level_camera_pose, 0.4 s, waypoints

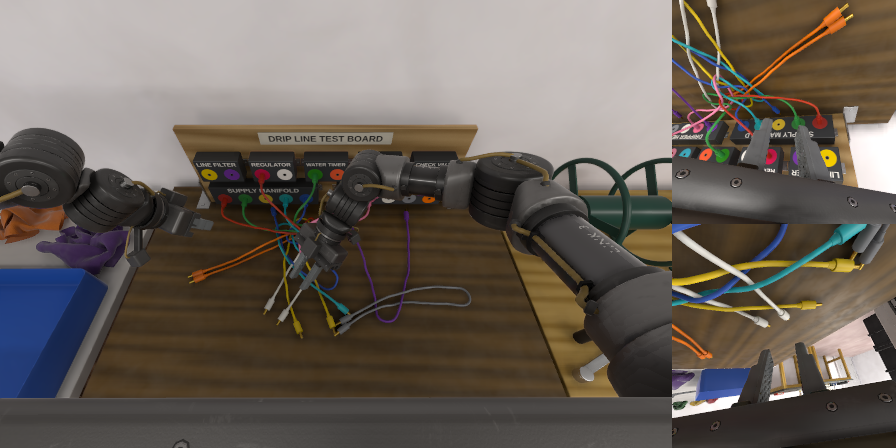R -81 609 284, -51 73 -47, 68 0 -74, 28. L -296 508 370, 22 87 45, -90 0 43, 28. Base. Head 0 54. Camera 723, 0 81 58, 100 0 0
R480652321449573453568500426028 L426627343522587545410500543028 B500500500 E500500

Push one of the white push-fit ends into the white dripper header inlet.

R476663317455572448576500435028
